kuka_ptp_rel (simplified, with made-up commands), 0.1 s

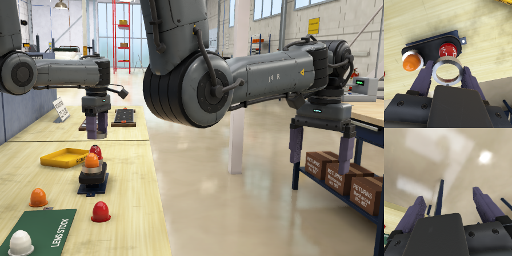R joints 7 0 4 94 -1 -102 -3, 474 -271 199, 0 0 -100, 0 -100 0, 94. L joints 2 6 15 91 46 -96 57, 391 434 153, 0 0 -100, 88 47 0, 56. Torso joints 704. Base. Camera -237 -601 407, 70 68 -19, 70 -71 2

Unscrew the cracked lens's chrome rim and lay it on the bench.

R: PTP_REL {A1 -0.07, A2 -0.03, A3 -0.04, A4 0.04, A5 0.01, A6 0.01, A7 0.03}
L: PTP_REL {A1 1.03, A2 -0.97, A3 -1.02, A4 -1.09, A5 -1.02, A6 0.85, A7 -0.77}
L: GRIP(43.6)
